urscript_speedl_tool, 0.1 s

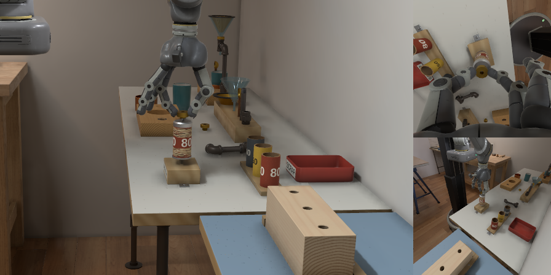R -47 331 1647, 0 100 0, -98 0 21, 23, tips 0 -25 175, 30 95 176, 0 22 178, -30 95 176. Camera 1330, 1 24 97, 100 -3 0

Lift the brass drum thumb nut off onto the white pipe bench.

speedl(in_tool([0.000, 0.000, 0.003, 0.00, 0.00, -0.13]), a=5)
rq_move(240)
set_thumb([0.000, 0.000, 0.000])
set_index([0.000, 0.000, 0.000])
set_middle([0.000, 0.000, 0.000])
set_ring([0.000, 0.000, 0.000])
